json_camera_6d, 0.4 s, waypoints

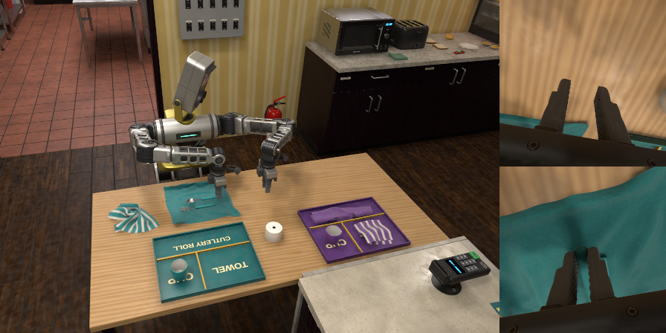R -142 126 1757, -4 81 58, 30 56 -77, 13. L 72 92 1711, -4 81 59, 29 57 -76, 28. Base. Camera 1178, 4 -81 -58
{"right": {"position": [-0.142, 0.126, 1.757], "rotation": [0.952, -0.142, 0.270, 0.302, 0.564, -0.768], "gripper": 0.013}, "left": {"position": [0.072, 0.092, 1.711], "rotation": [0.955, -0.140, 0.261, 0.293, 0.574, -0.765], "gripper": 0.028}, "base": [0.000, 0.000, 0.000]}

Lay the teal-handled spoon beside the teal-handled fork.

{"right": {"position": [-0.140, 0.143, 1.771], "rotation": [0.955, -0.137, 0.263, 0.294, 0.565, -0.771], "gripper": 0.009}, "left": {"position": [0.072, 0.092, 1.711], "rotation": [0.955, -0.140, 0.261, 0.293, 0.574, -0.765], "gripper": 0.029}, "base": [0.000, 0.000, 0.000]}
